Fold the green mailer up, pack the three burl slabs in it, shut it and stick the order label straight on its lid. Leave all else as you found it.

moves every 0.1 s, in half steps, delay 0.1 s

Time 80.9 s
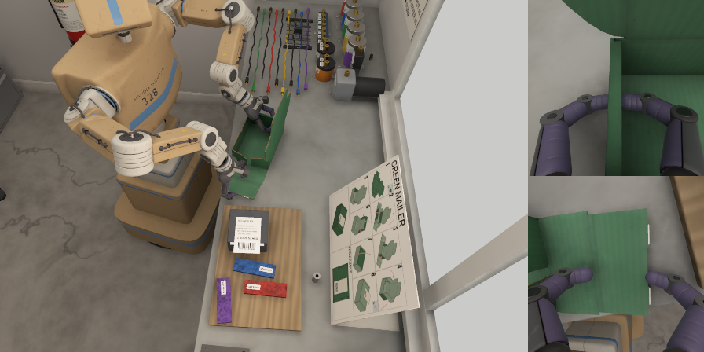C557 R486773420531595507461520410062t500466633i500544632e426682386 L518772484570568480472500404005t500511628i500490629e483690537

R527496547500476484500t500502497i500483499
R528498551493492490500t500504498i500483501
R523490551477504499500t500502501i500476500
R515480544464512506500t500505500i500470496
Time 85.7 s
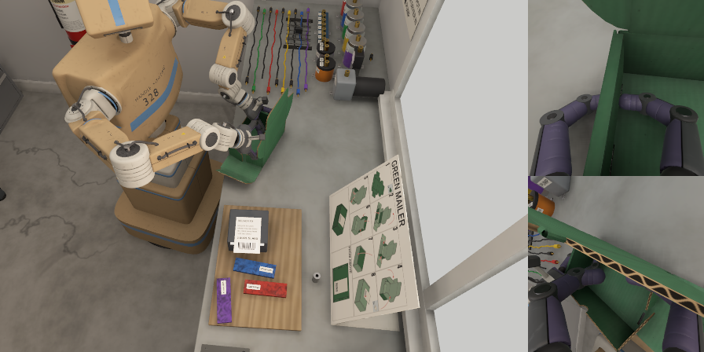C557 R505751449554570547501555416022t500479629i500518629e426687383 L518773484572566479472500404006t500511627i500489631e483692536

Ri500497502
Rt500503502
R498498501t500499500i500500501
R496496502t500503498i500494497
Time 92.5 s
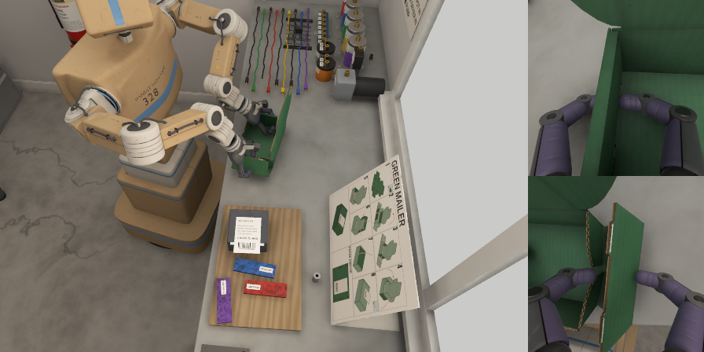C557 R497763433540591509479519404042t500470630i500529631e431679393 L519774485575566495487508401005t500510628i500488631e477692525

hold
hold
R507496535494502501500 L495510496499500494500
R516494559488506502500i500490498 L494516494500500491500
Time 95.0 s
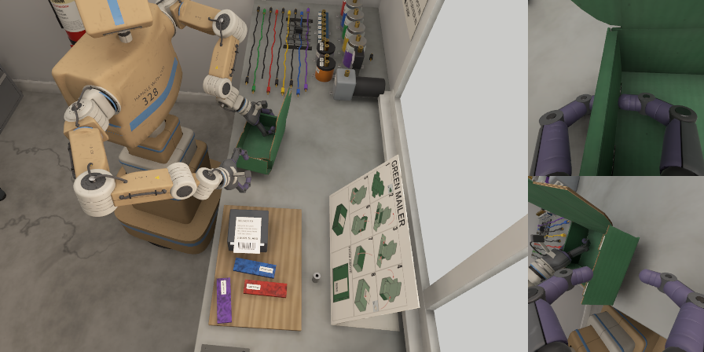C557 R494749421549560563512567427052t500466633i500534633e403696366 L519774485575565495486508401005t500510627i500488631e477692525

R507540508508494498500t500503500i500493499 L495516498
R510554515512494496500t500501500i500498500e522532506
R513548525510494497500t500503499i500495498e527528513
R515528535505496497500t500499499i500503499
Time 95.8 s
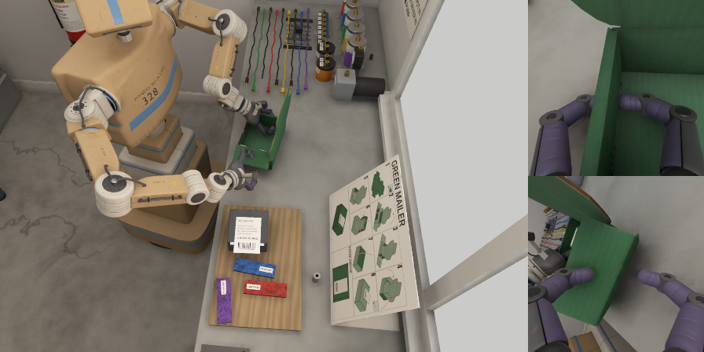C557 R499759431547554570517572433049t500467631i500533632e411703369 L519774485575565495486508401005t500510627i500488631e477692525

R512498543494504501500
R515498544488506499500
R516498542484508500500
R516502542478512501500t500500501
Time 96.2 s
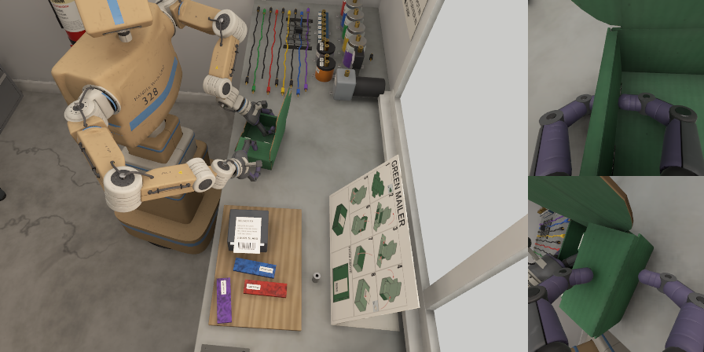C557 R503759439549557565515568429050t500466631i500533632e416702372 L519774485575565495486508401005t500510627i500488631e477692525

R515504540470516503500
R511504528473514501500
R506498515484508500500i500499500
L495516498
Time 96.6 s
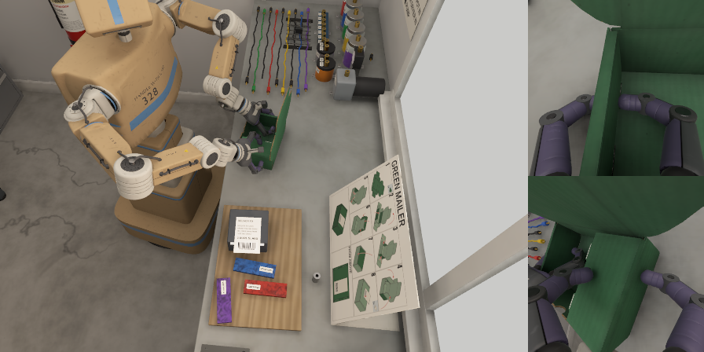C557 R505760445554568549507555417053t500466632i500536632e424697378 L519774485575565495486508401005t500510627i500488631e477692524

Ri500496500
Ri500495500
R504500507494502497500t500499501i500495501
R509500509478510494500i500495502
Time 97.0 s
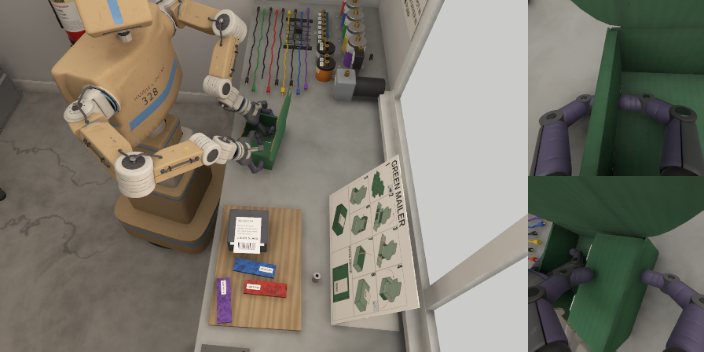C557 R505761445555570546506552415053t500466632i500536632e425695380 L519774485575565495486508401005t500510627i500488631e477692525

R509504509464520497500t500504499i500490498
R507512510458526502500
R504516507457528505500i500491497
R500514504460526506500e551460600
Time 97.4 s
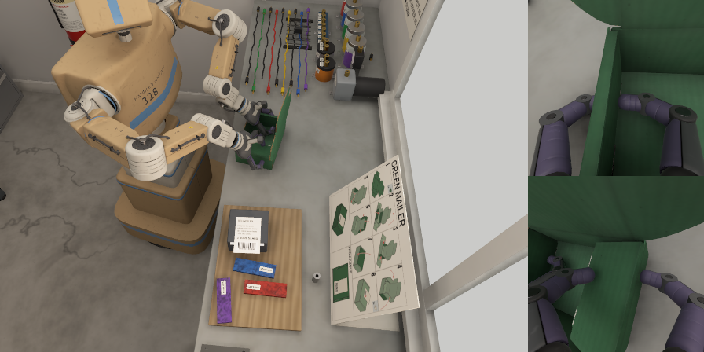C557 R507763445560578521493531405048t500469631i500533632e431690388 L519774485575565495486508401005t500510627i500488631e477692525

R498512501466524505500
R496512497470522503500i500494499
R495510496474518503500t500502499i500493498
R496508493476516502500t500503498
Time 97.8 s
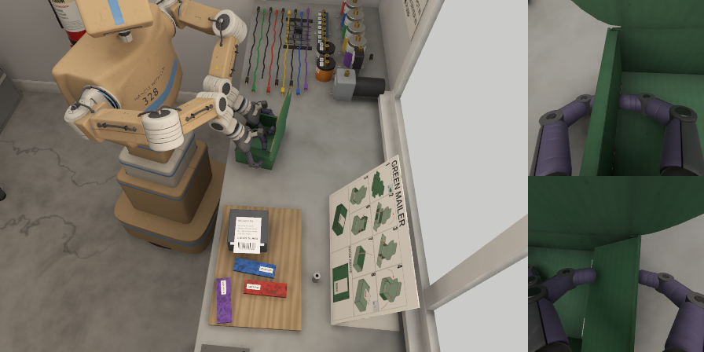C557 R507766444558581491476506403042t500470630i500529631e442683410 L519774485575565495486508401005t500510627i500488631e477692524

R496508493481514499500t500508497i500490497
R496508493486510496500t500508498
R495508491500498491500i500491498
R494506489517482486500t500505499i500492497
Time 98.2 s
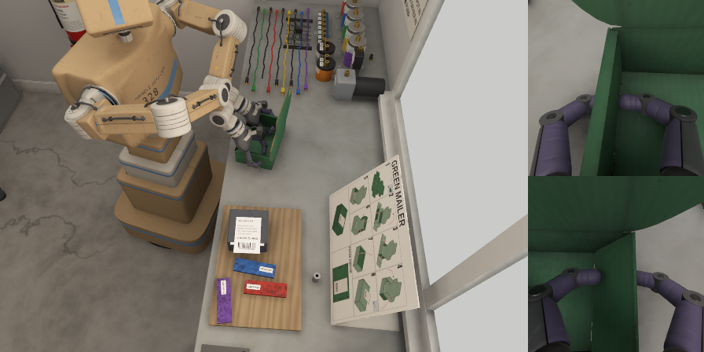C557 R507767442559578480470498405031t500476628i500523629e444684417 L519774485575565495486508401005t500510627i500488631e476692524

R493504488517484486500t500505499i500492498
R495502491497502495500t500506499i500492498
R499498498486512499500t500507498i500491498
R499496503488510499500t500508498i500491498
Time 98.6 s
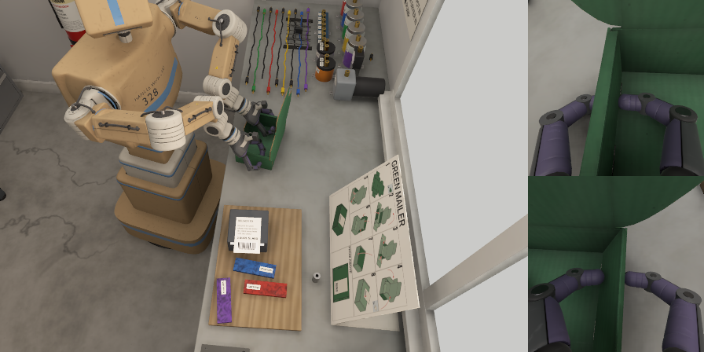C557 R506768440565575486475504403019t500480628i500516627e442685408 L519774485575565495486508401005t500510627i500488631e477692525

Rt500508497i500490496
Rt500509497i500488495
Rt500510496i500487494
Ri500486493
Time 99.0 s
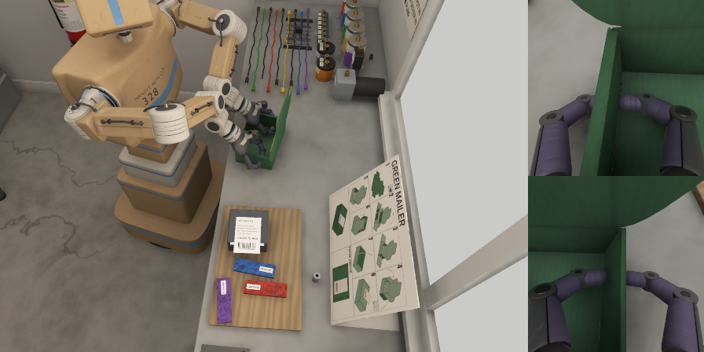C557 R506768440565574482472501404015t500483629i500514628e443685413 L519774485575565495486508401005t500510627i500488631e476692524

Rt500510495i500485492
R500498500t500511495i500484492
Ri500483491
Rt500512494i500482490
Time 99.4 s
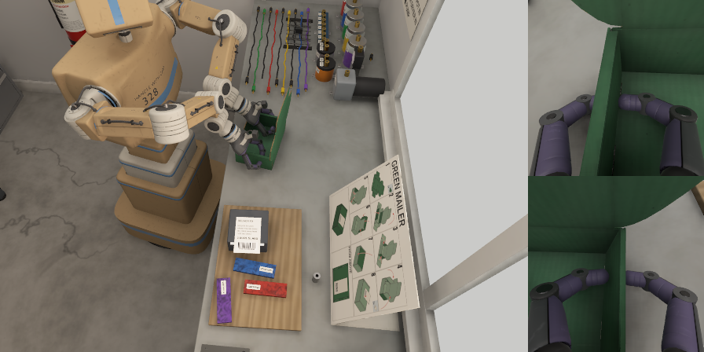C557 R506768440565574482472501404013t500484629i500514629e443685413 L519774485575565495487508401005t500510627i500488631e476693524

R500498500502498499500t500513493i500480489
R500496500508492498500t500513492i500480488
R500496500516486496500
R499494503519482494500t500513491i500480488
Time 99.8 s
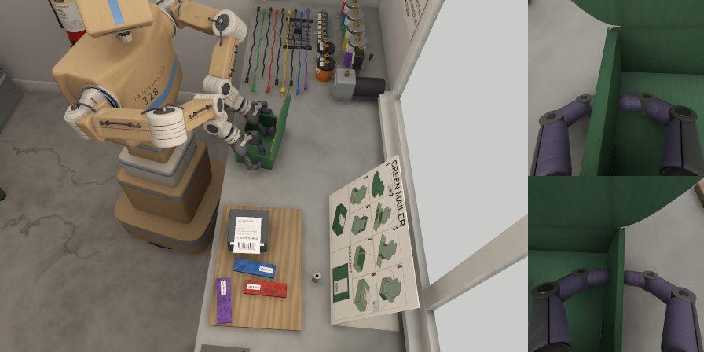C557 R506768440566574487476505403012t500485630i500513629e442685410 L519774485576565495487508401005t500510627i500488631e476693524

R499492503519482494500
R500492504519482494500
R500492504519482494500
R498492505519480494500
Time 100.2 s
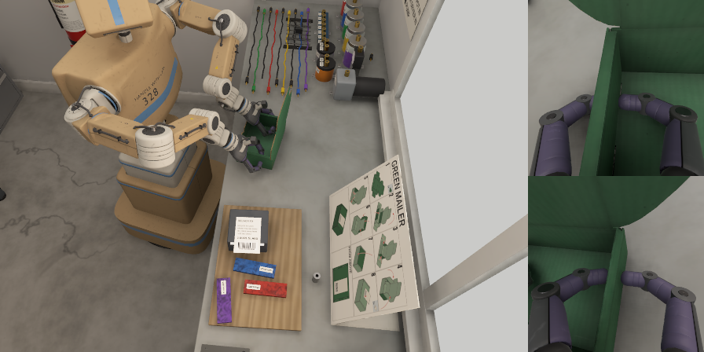C557 R506767440569572507490520403011t500485631i500513628e434689393 L519774485575565495486508401005t500510627i500488631e477692525

R498490505519482494500
Rt500514490i500482491
hold
hold
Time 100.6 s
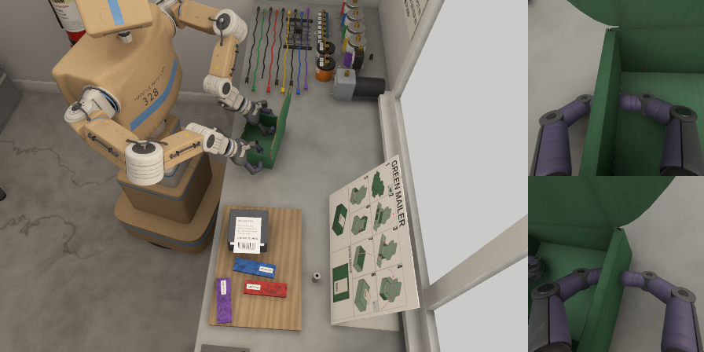C557 R506766440570569518497528404011t500484632i500512627e430692386 L519774485575565494486508401005t500510627i500488631e477692525

R499500507492508502500
R499506507481518503500t500513490i500486495
R499506507475522504500t500511491i500488496
R499508507475524504500t500509493i500489497
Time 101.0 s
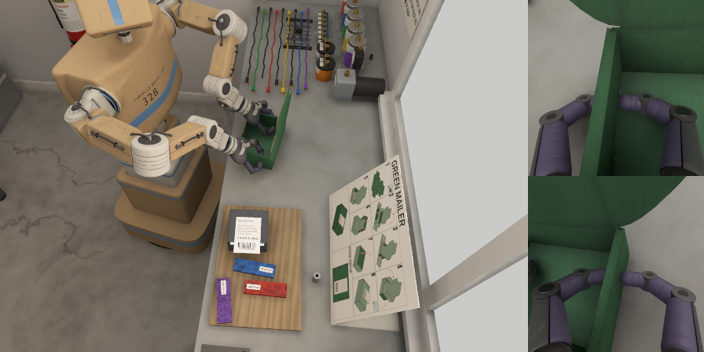C557 R506768440570571506490519402011t500485631i500513628e434690391 L518774485575565495486508401005t500510627i500488631e477692525

R499510507475524504500t500508494i500490497
R498514505474524503500t500507495i500491497
R498518505482516496500t500505496i500491497
R497520504491508491500t500504498
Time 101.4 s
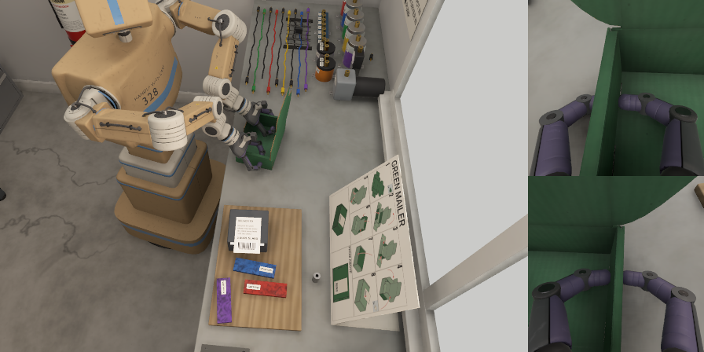C557 R506769440568571483474502404010t500487628i500513629e442687409 L518774485576565495487508401005t500510627i500488631e476693524

R496520502495502491500
R496520502497500495500t500503499
R497518504497500495500t500503499i500491496
R497520504
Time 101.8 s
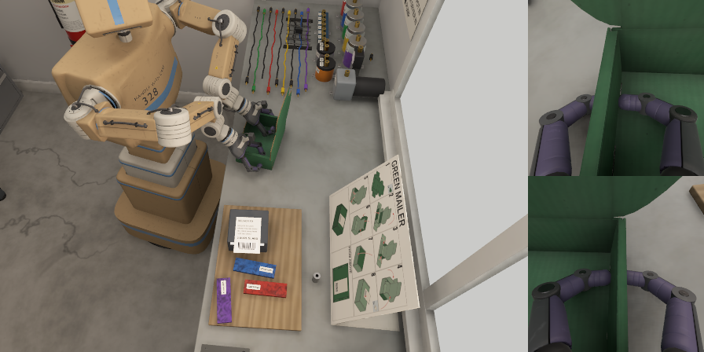C557 R506771440571567480472501404010t500487627i500514629e445690413 L518774485576565495487508401005t500510627i500488631e476693524

R499524503498500496500
R499526503
hold
R499522503
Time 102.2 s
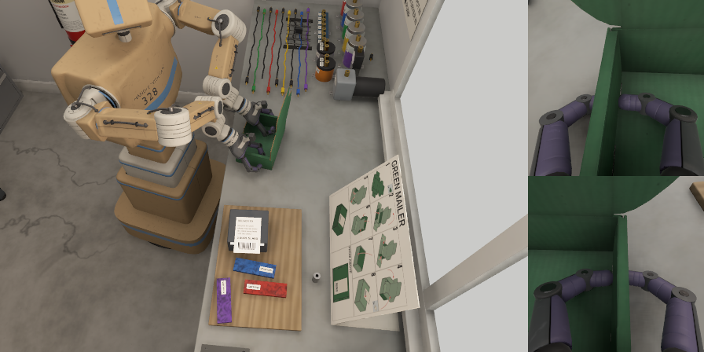C557 R506772440570568479471500404008t500489627i500514629e445691414 L518774485576565495487508401005t500510627i500488631e476693524

Rt500501500
hold
hold
R499522503
R499524503
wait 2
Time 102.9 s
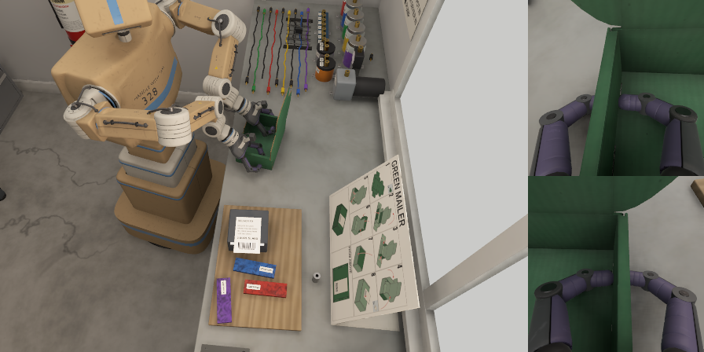C557 R506772440569569479471500404008t500490627i500514629e445691414 L518774485576565495487508401005t500510627i500488631e476693524

R501528502
R501530502
hold
hold
R500522500t500504498i500485492
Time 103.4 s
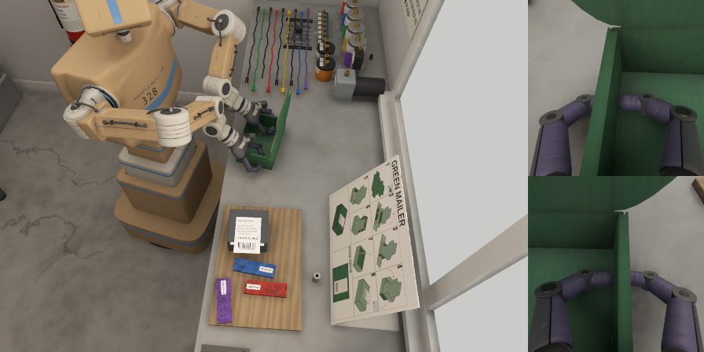C557 R506772440568570480471500404008t500490627i500514629e445691414 L518774485576565496487508401005t500510627i500488631e476693524

R500516500t500509494i500478486
R501508502
R501504502t500510494i500476485
R501502502t500510494
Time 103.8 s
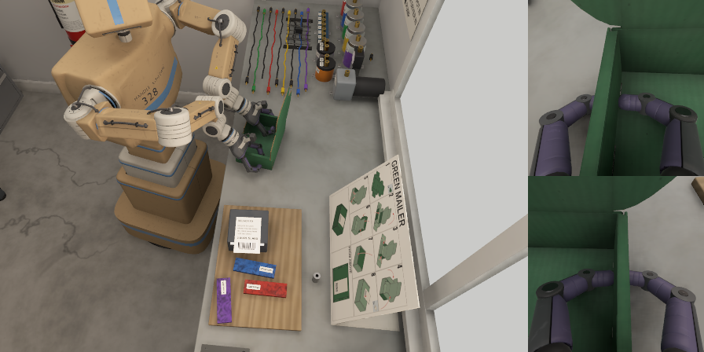C557 R506772440568570479471500404005t500492626i500513630e445690414 L518774485576565495487508401005t500510627i500488631e476693524

R501502502
hold
hold
hold
R501508502
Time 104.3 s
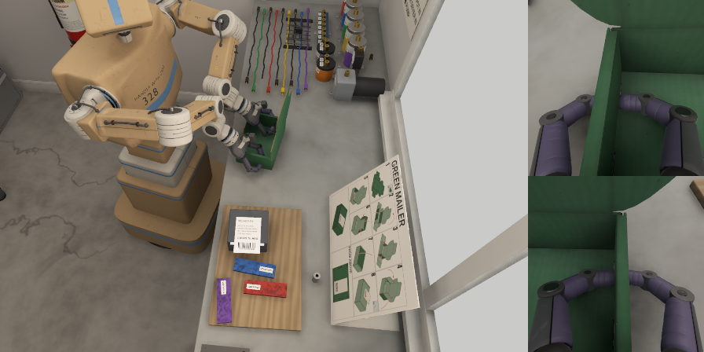C557 R506772440569569479471500404004t500492627i500513630e445690414 L518774485576565496487508401005t500510627i500488631e476693524

R501514502
R501518502
R501520502
hold
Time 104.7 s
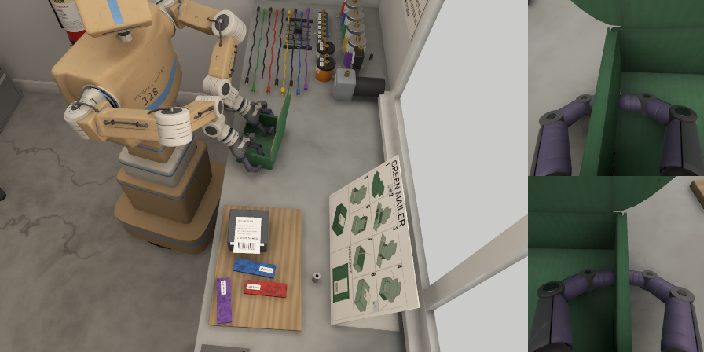C557 R506772440569569479471500404004t500492627i500513630e445691414 L518774485576565496487509401005t500510627i500488631e476693524

hold
hold
R499524503t500507495i500479487
R499528503t500506496i500481488
Rt500505497i500482490
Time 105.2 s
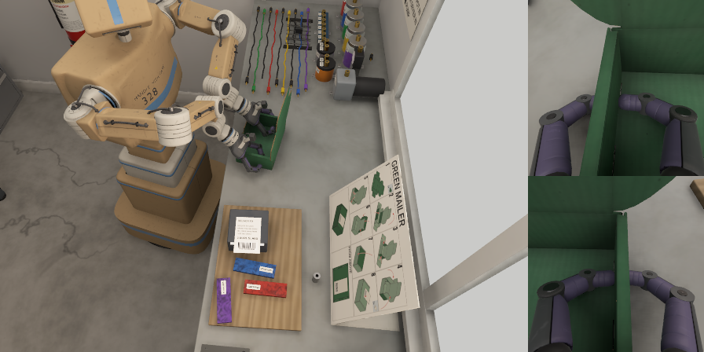C557 R506772440569569479471499404004t500492627i500513630e445691414 L518774485576565496487508401005t500510627i500488631e476693524

Ri500483491
Rt500504498
Ri500484492
R499524503t500503498i500485492 L497514499
R500516504500498491500 L496510497497500499500
R499508507500498496500 L496504497496498505500
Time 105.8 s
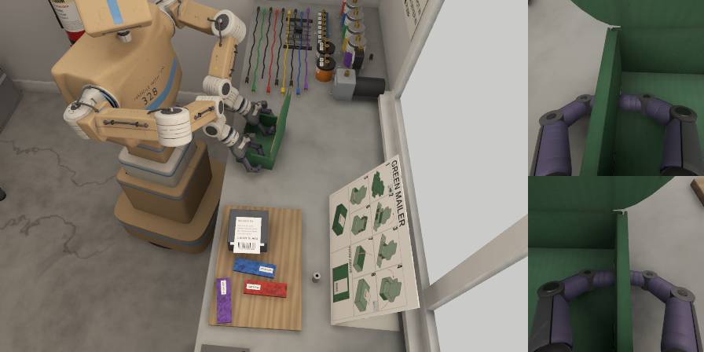C557 R506773440569570479471500404005t500492627i500513630e445691414 L518774485576565496487508401005t500510627i500488631e476693524

R500502509500498496500 L496502497494498510500
R502498508502496495500e497494499 L496500497492498515500
R511496508502490495500e496496488 L496498497492498518500
R521496505500484496500i500486492 L495498498492498515500
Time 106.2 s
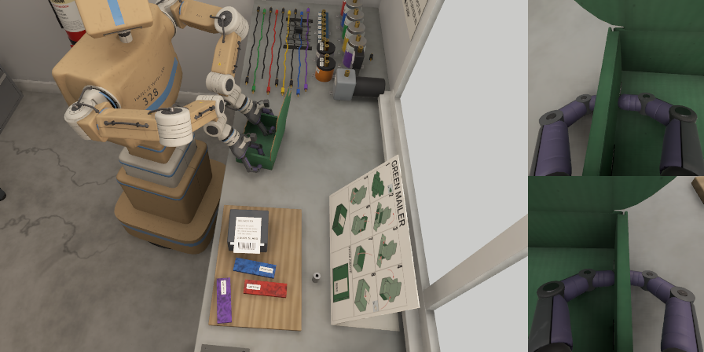C557 R507772440568571480472500404005t500492627i500513630e445689414 L518774485569572494488503401005t500510627i500488631e479690529

R526496502500482496500 L495498496494498510500
R528496501501480497500t500502499i500489495 Li500509496
R522498502501482497500t500501500i500496499 Lt500500499i500503499
R515500503501486497500t500499500i500501500 Lt500501500i500499500
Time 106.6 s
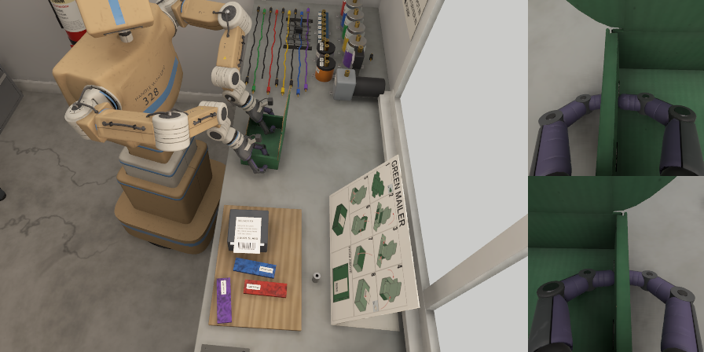C557 R512772439570570487482500402005t500492627i500513630e443689409 L518774485565576494490500400005t500509627i500487631e480690531

R509500504t500497500i500503500 Lt500504500i500498499
Rt500494500i500504499 Lt500506501i500497499
R499494503t500486502i500510499 L497496499t500512502i500492498
R496484502t500492502i500507500 L494486501t500507502i500495499
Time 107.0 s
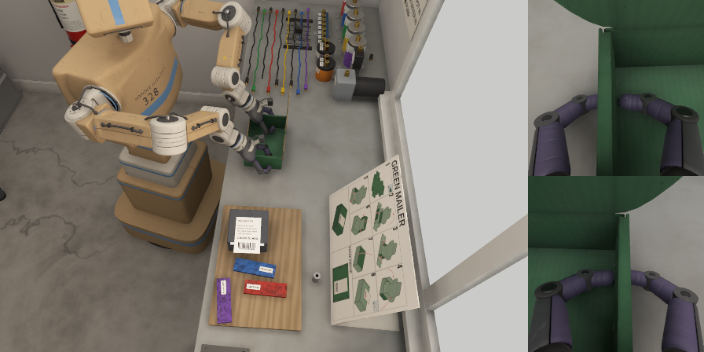C557 R514772440571570492488500401013t500487628i500517630e442690407 L518774485564576493490500401015t500514628i500482632e480689531

R483458502t500487503i500511500 L483456502t500512502i500489499e485458497
R470432503i500506500 L470428503t500509501i500493500e470426496
R462416502t500493501i500504500 L461412507498498501500t500507501e462412502
R458416502499500503500t500497499i500502500 L460412515496494505500t500496500i500505500e462412514
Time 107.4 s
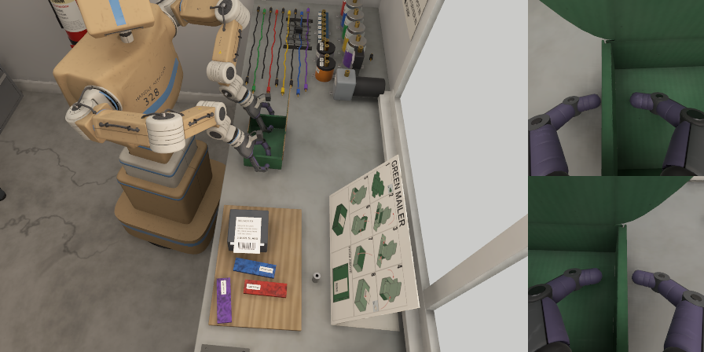C557 R510762440572569492489500401038t500473631i500527630e439681405 L514764485565576493489499401038t500527630i500473631e475676531

R447424499502502512500t500493504i500513512 L463422536485480515500i500505500e479422545
R432432491503502523500t500485513i500520516 L463430558474466528500i500505500e492426582
R417448486503502535500t500471515i500524513 L465444574466454539500t500499499i500501499e508446612
R406458482505502543500i500519506 L467452582462448543500t500498499i500503498e519470633
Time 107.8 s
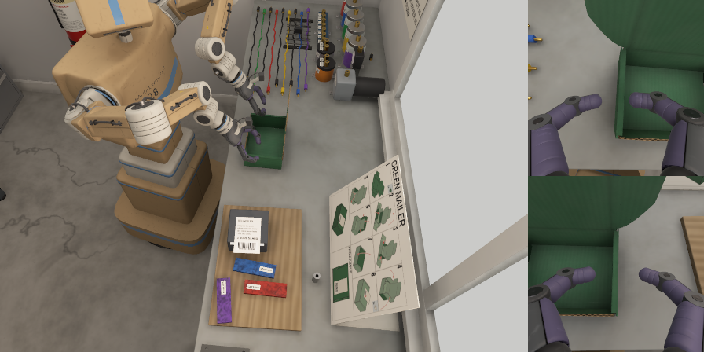C557 R498748439564576493488501401065t500462639i500543643e430668401 L506749493556583492507486401028t500522630i500477630e472661546

R404464482505502547500 L469460585460446544500t500503500i500501500e522492645
R401464481506502549500 L470460587458446545500t500500499i500505499e515504653
R403466480505502547500e457464487 L470462584460448544500t500500501i500501500
R408466481506502545500e459464495 L470462584460448544500t500496499i500505498
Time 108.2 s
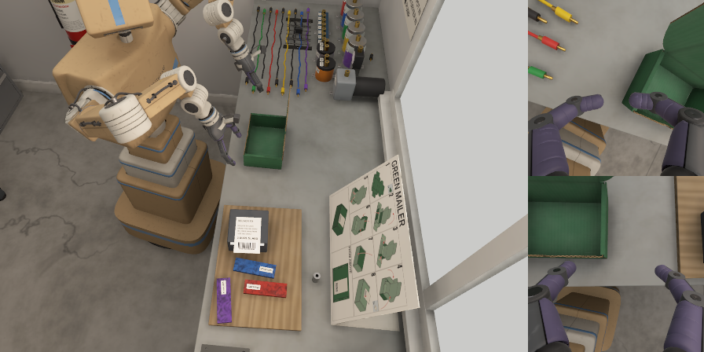C557 R478741435537593496487501401099t500442646i500557647e420661396 L499741510533593483549468419026t500523629i500480629e475660577

R439478488503502530500e475478500 L469462585460448544500t500499501i500498501
L469462585460446544500
L470462587459446547500i500497502
L470466580462450543500i500499501
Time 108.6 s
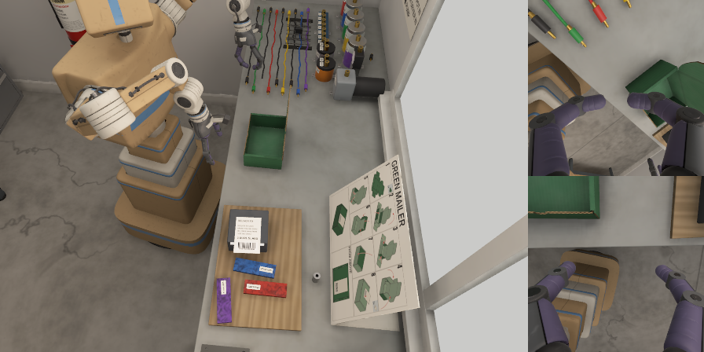C557 R468737433522598498486501401099t500442646i500558647e416658396 L493733527513593465583470453025t500521630i500480630e468671608

R497498499501500502500 L479478550476468527500
R497498499 L489490522491486512500
hold
hold
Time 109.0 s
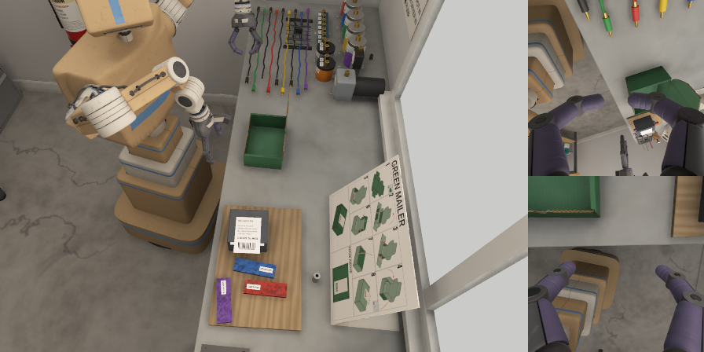C557 R468737433521598498486501401099t500442646i500558647e416658396 L490730536506588453594479473026t500521630i500479631e463677617

hold
hold
R496498497
L497496499
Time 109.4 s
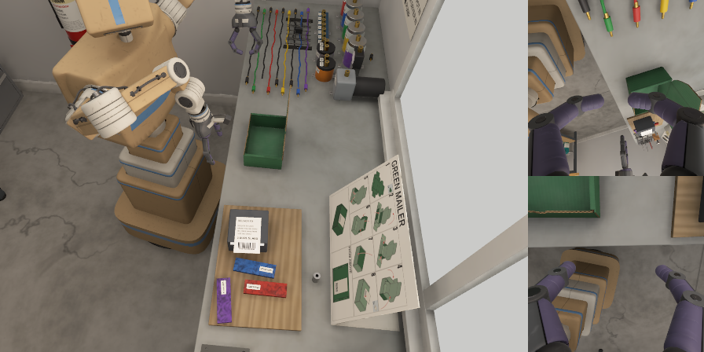C557 R468737433521598498486501401099t500442646i500558647e416658396 L490730536506588454594479473026t500521630i500479631e463677617

hold
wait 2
Rt500497500i500503500
Rt500486497i500514497
Rt500471491i500530491
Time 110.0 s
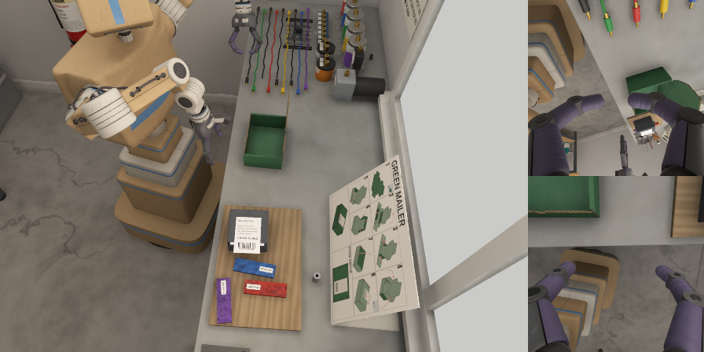C557 R468738433521598498486501401103t500440646i500559647e416658396 L490730536506588454594479473026t500521630i500479631e463677617

Rt500464483i500538484
Rt500471483i500532484
hold
hold
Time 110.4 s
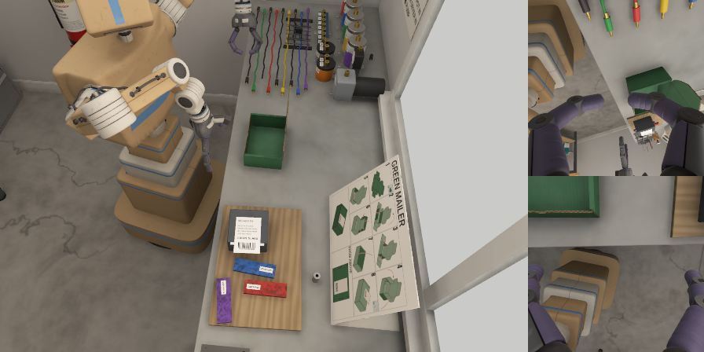C557 R468738433521598498486501401126t500404632i500595634e416658396 L490730536506588454594479473026t500521630i500479631e463677617

hold
hold
B501497503
B504486510
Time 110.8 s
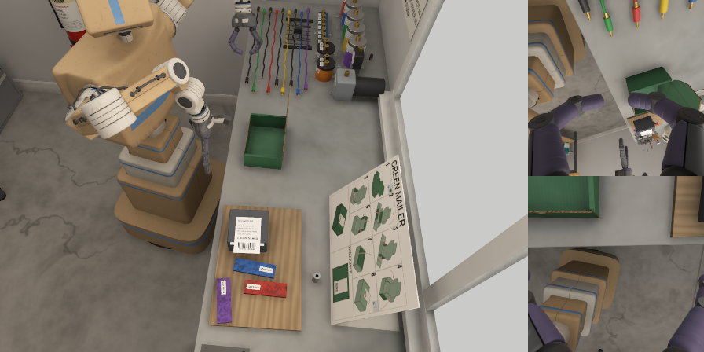C557 R468737433521598498486501401126t500399626i500602629e417658395 L490730536506588453594479473026t500521630i500479631e463677617

B508472521
B512459531
B515449538
B517442543
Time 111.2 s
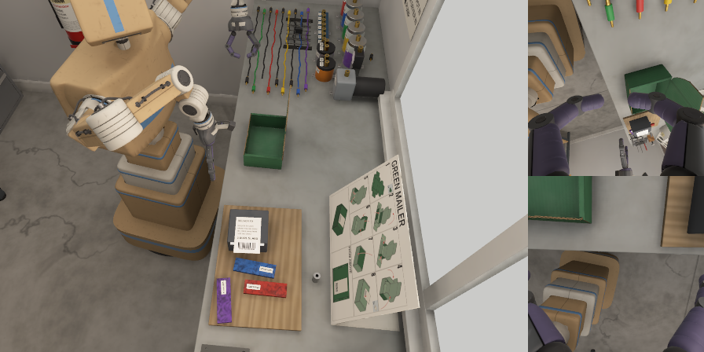C557 R472738425521598499493501400126t500399626i500602629e422658386 L487730529509588454596479480026t500521630i500479631e457677610

B517442544
B517443543
B514452536
L497498504 B511462529
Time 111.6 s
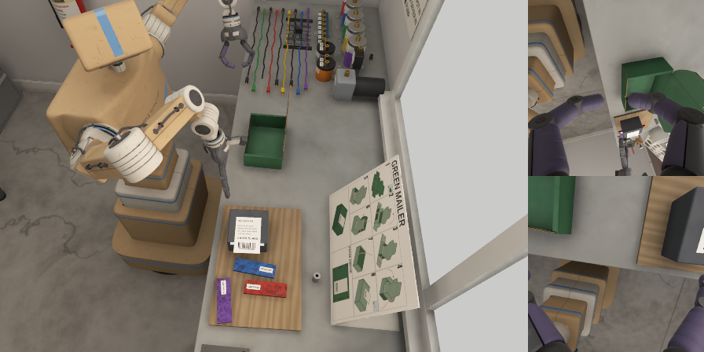C557 R481738411521598502505501400126t500399626i500602629e436658367 L483730516515588456597479491026t500521630i500479631e443677594

B507476518
hold
hold
hold
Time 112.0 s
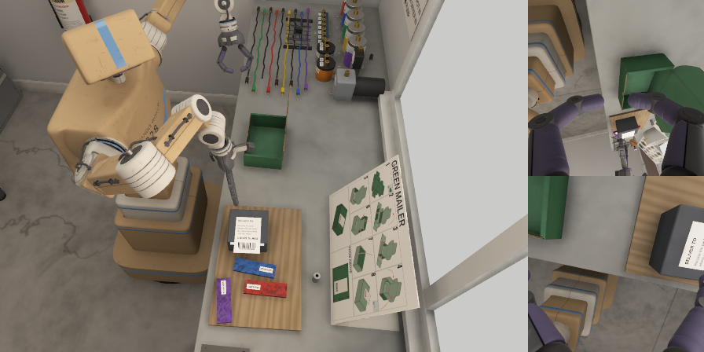C557 R485738406520598503509501400126t500399626i500602629e444658359 L482729511517588456598479496026t500521630i500479631e437678585

hold
hold
hold
hold
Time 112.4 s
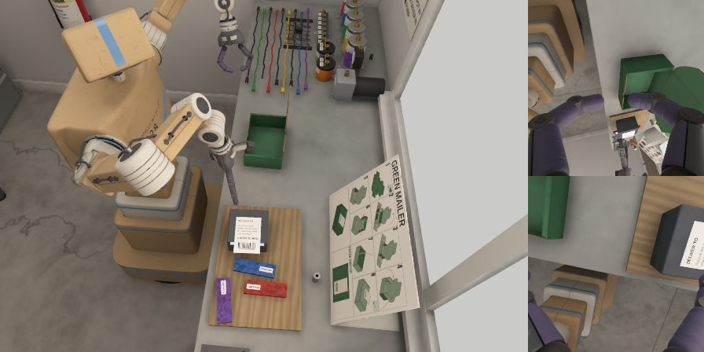C557 R485738407520598503509501400126t500399626i500602629e443658359 L482730512517588456598479496026t500521630i500479631e437677585

hold
Lt500501501i500499501
Lt500509508i500491508
Lt500524515i500474516
Lt500542516i500460516
Lt500539509i500457508
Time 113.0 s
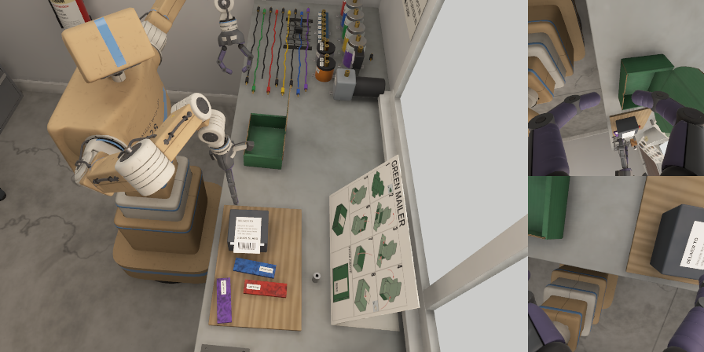C557 R485738407520598503509501400126t500399626i500602629e443658359 L482730512517588456598479496045t500531638i500470639e437677585

hold
Lt500513498i500485498
Lt500507498
Lt500505498
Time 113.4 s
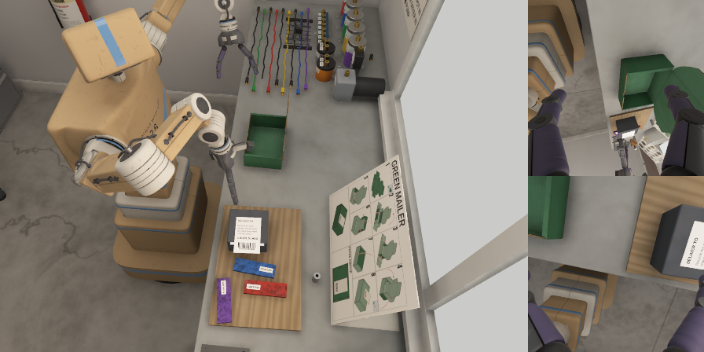C557 R485738407520598503509501400126t500399626i500602629e443658359 L482730512517588456598479496126t500570647i500428647e437677585

Lt500503499
R496500484t500508507i500491505 Lt500493500i500508500
R491504441t500512510i500487508 Lt500487501i500512500
R489510399t500512510i500487508 Lt500488500
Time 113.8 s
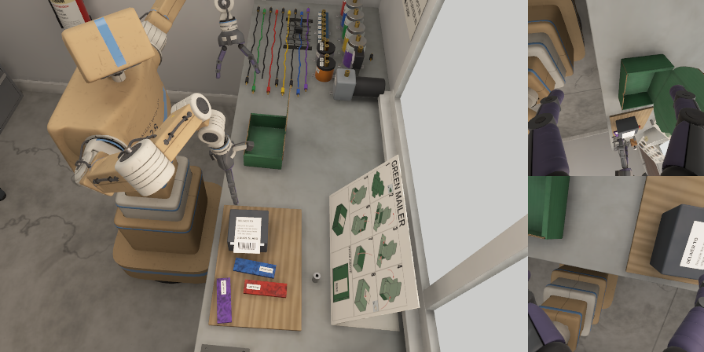C557 R484738405521598503509501400126t500402630i500598632e442659354 L482730512517588456598479496124t500571646i500430647e437677585

R486514382t500512509i500488508 Lt500491499i500510499
R486514381t500512508i500487508 Lt500494499i500510499
R486512381t500502501i500495503e446532425 Lt500495500i500511500
R486512382t500499500i500499501 Lt500495500i500512500
